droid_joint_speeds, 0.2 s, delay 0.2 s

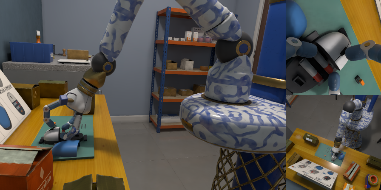R joints 13 44 -1 115 -26 -13 77, 592 -108 40, 54 -4 -84, 36 -89 28, 45, tips 0 -33 134, 23 13 131, -27 17 133. Torso joints 513. Base. Camera 565 529 312, -35 -91 -23, -94 35 6

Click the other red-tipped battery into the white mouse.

[0.00, 0.00, 0.00, 0.00, 0.00, 0.00, 0.00, 0.63, 0.000, -0.008, 0.008, 0.005, 0.003, 0.000, -0.006, 0.005, 0.015, 0.000, 0.000, 0.000, 0.00]
